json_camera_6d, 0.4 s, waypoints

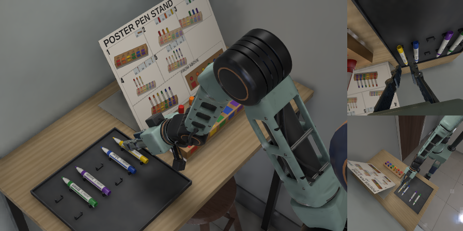R -101 66 1324, -53 15 83, -67 53 -52, 28. Camera 1067, 0 -70 -72
{"arm": {"position": [-0.101, 0.066, 1.324], "rotation": [0.519, 0.836, 0.180, -0.668, 0.528, -0.524], "gripper": 0.028}}

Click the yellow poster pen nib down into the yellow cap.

{"arm": {"position": [-0.103, 0.093, 1.351], "rotation": [0.522, 0.833, 0.184, -0.667, 0.534, -0.520], "gripper": 0.028}}
